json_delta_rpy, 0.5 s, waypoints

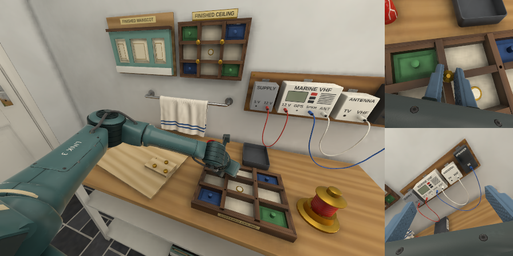R 345 -437 407, 100 4 -7, 1 -92 -40, 110. L 549 36 74, 59 -23 -78, -35 -94 0, 18. Base. Head 21 30. Camera 114 32 501, 81 31 -50, 35 -94 0

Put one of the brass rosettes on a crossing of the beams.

{"right": {"position": {"x": 0.0, "y": 0.1, "z": 0.5}}, "left": {"position": {"x": 0.0, "y": 0.0, "z": -10.0}, "rotation": {"roll": 0.2, "pitch": -0.5, "yaw": -0.5}, "grip": 0.00}, "base": {"forward": -0.3, "left": 0.0, "turn_left": 0.0}}
